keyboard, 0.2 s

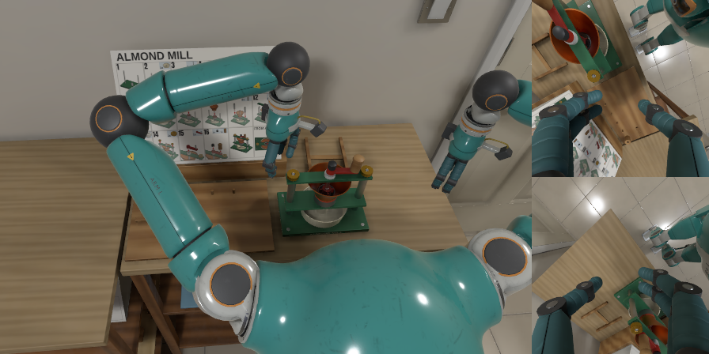R 416 666 565, 0 100 0, -52 0 -86, 50, tips 0 -34 145, 12 33 146, -12 33 147. L 41 617 558, -2 100 -1, -42 -2 -91, 50, tips 0 34 146, 12 -33 147, -12 -33 147. Base. Camera 890, 2 77 64, 100 -2 0

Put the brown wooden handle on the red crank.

L> a42 f7 s14 i1
